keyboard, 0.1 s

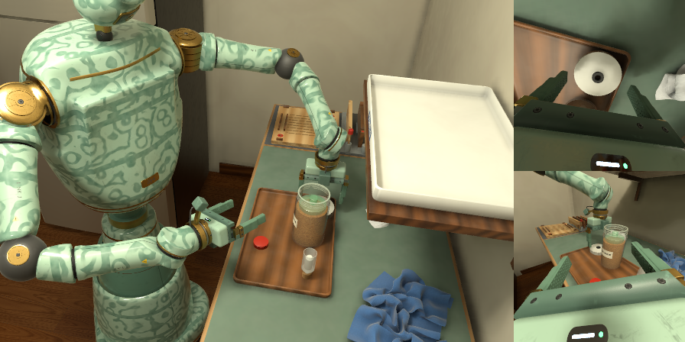R -4 727 792, 74 8 67, 66 -27 -70, 110. L 223 842 993, 0 100 0, 99 0 -16, 110. Base. Camera 1761, 2 60 80, 100 -4 0

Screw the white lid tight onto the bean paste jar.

-
